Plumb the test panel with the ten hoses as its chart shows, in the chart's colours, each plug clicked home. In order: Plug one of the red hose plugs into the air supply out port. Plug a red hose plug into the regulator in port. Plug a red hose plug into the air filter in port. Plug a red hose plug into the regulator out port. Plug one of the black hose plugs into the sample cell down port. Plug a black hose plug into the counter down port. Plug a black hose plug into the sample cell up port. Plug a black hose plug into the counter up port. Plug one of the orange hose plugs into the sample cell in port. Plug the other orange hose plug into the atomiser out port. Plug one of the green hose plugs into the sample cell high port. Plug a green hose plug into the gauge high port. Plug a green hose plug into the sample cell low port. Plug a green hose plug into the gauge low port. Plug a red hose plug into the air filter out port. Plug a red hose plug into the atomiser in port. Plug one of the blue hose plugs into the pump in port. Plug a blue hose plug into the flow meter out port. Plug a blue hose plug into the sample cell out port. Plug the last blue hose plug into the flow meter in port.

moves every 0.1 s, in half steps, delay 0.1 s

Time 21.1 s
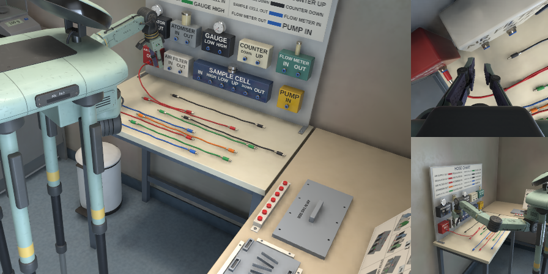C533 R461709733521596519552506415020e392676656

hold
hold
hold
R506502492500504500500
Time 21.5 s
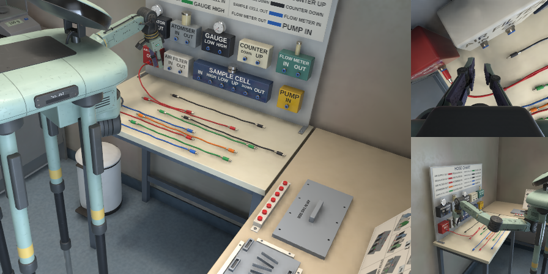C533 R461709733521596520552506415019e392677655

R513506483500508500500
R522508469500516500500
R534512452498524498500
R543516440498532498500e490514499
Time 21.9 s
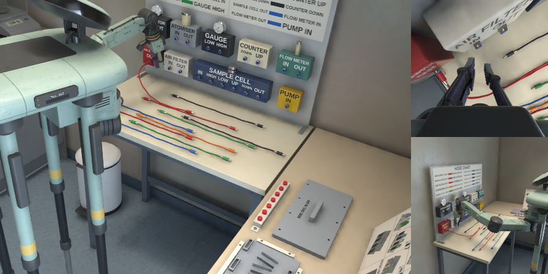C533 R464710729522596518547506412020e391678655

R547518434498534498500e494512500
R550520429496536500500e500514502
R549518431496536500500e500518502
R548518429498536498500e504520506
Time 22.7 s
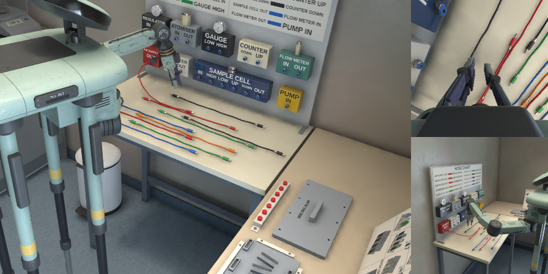C533 R485718699529596502496503400020e391685656

R544518430496536500500
R539516438498532500500
R533514446498526500500
R524510463498518500500
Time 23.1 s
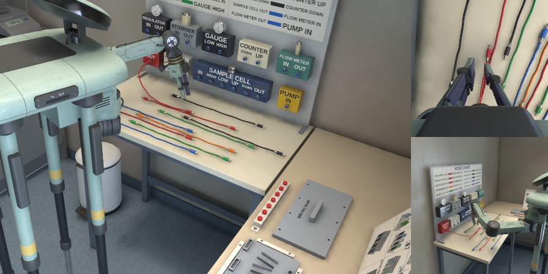C533 R494722684528596492470501405020e396688658

R515506477498512500500
R505502490
R502500496
Re496492498
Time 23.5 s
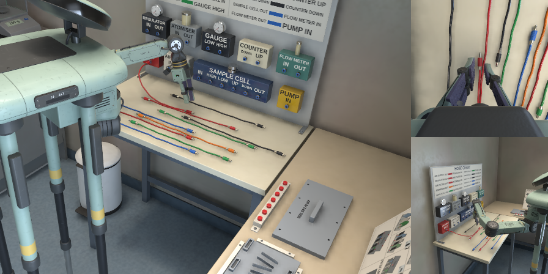C533 R498724679527596489461500408020e399690660

hold
hold
hold
hold
R502512500500502500500
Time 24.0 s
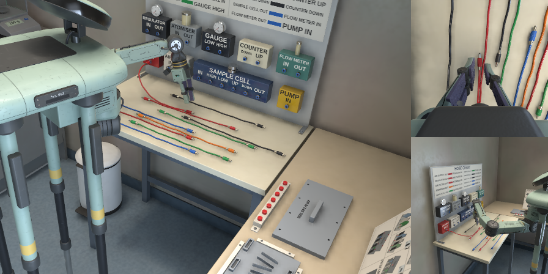C533 R498724679527596489461500408020e398689659

R504526500
R504538500
R504542500
R504536500
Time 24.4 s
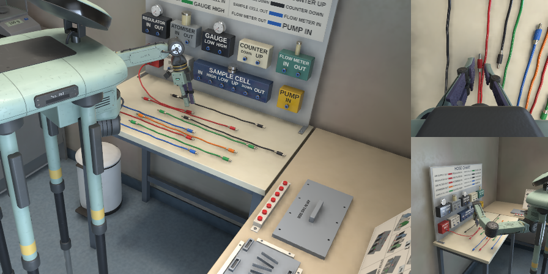C533 R499729678527596488460500408020e398692660

R502526502
R500516504
R500508506
R505504512500496500500
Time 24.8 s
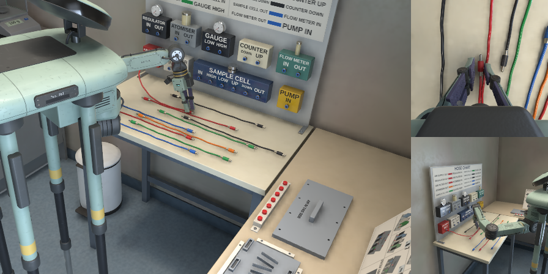C533 R499735679527596488460500408019e398696660

R507502516500494500500e504496502
R505500514500494500500e502492500
R501500510
R500500502502498500500
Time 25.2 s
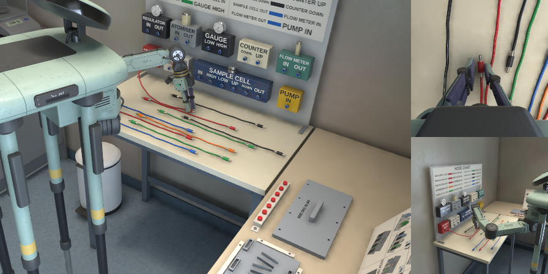C533 R500735682527596489464500407019e399695660

R500498498
R498500498
hold
hold
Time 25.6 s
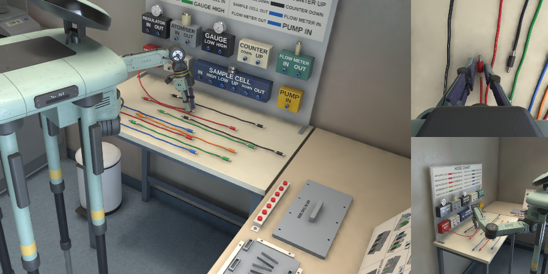C533 R500735682527596490464501407020e399695660

hold
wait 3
R500500498498498500500
R498502498498496500500
R498504498500496500500
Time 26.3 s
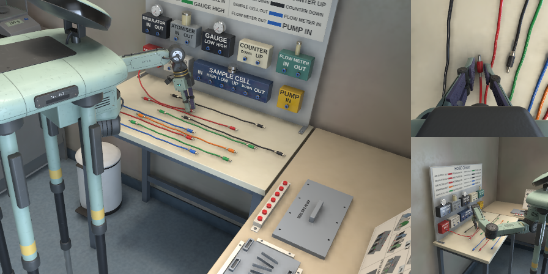C533 R500735681527596490465500406020e399695660

R498504498500496500500
R500502500
R500502500
R500502500500500500480
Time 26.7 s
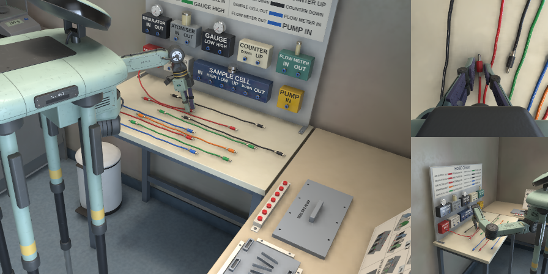C533 R499736681528596490467500405020e398695660

hold
hold
hold
hold
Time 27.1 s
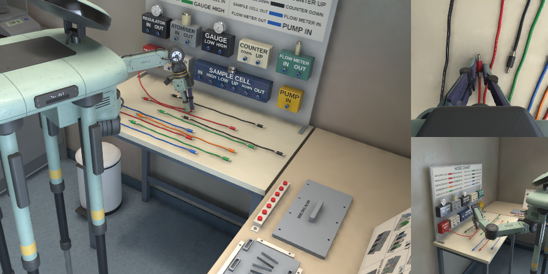C533 R499736681528596491467500405012e398695660

hold
hold
hold
hold
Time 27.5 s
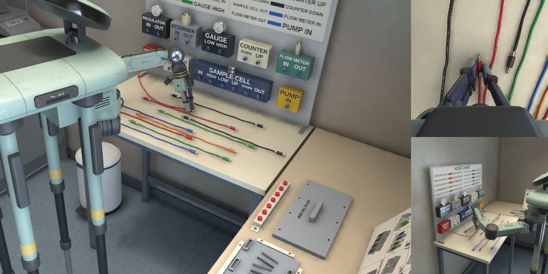C533 R499736681528596491467500405012e398695660

hold
R500494500
R500486500
R496472502500496500500
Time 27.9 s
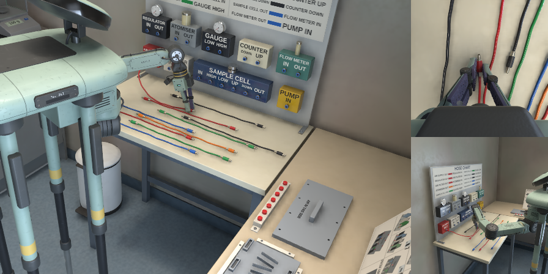C533 R499735681528596490467500405011e398695660

R492458506500494500500
R481450517502488498500e488470495
R469446528504480498500e475464489
R456448538506474500500e463470484
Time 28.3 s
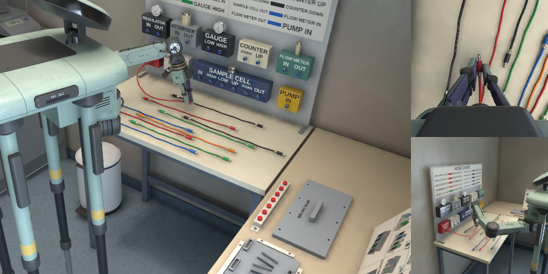C533 R495725685529595494476502403011e395689658

R446448545506468500500e463470482
R442450549506464500500e459468478
R444450547506464500500e467466480
R444450549508464502500e473466481
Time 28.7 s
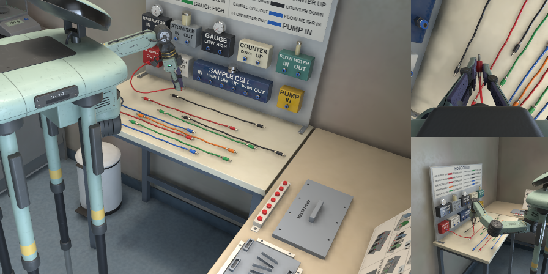C533 R485715693530595505498506400011e389684655

R442450549508466502500e473466479
R442450549506466502500e477464479
R442452547506464502500e481468481
R442452549506464502500e487466483
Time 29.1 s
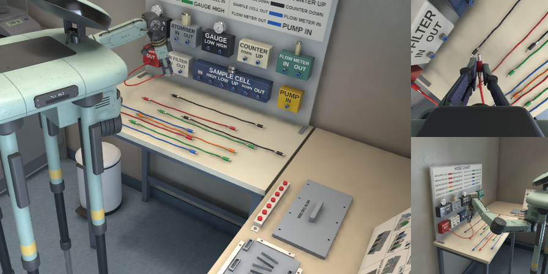C533 R471702705525595519528511405011e382675650

R441450551506466504500e491466484
R439450553506464504500e497462486
R439450551506464504500e499462486
R437450553506464504500e503464488
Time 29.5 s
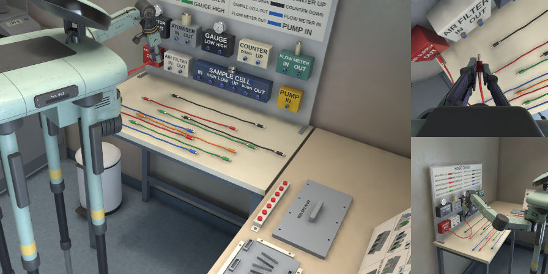C533 R458692716517594528552515416011e381667647

R437450553506464504500e507466490
R441452551506466506500e516464493
R447454551506466506500e522464495
R452458548506466506500
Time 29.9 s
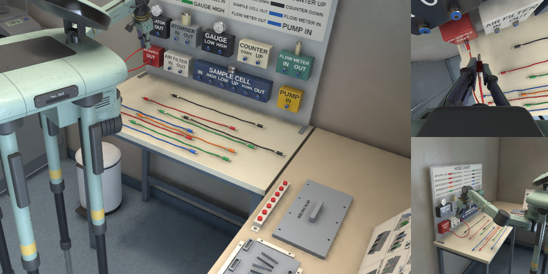C533 R446682726508594534569520431011e383661645

R462464546506468506500
R476470545504472506500
R490480543502480506500
R504490536502488504500
